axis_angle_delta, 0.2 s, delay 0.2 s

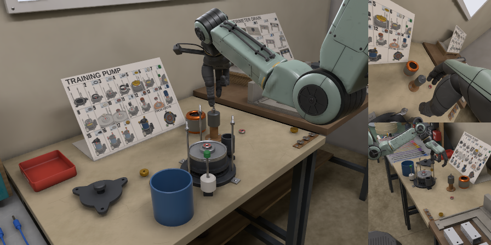R 628 -55 199, -1 -1 -100, 70 -71 0, 65, tips 19 14 148, 31 99 150, 8 99 150, -13 48 79. Base. Camera -97 508 516, 78 -48 -40, -54 -84 -6

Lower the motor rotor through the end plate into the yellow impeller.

position: 6.2 -4.6 -0.5; rotation: 0.16 -0.16 0.97 3.4; gripper: 5.5; thumb: 0.0 0.6 0.0; index: 0.0 -0.5 0.0; middle: 0.0 -0.4 0.0; ring: 0.0 0.0 -0.1
base: 0.0 0.0 0.0
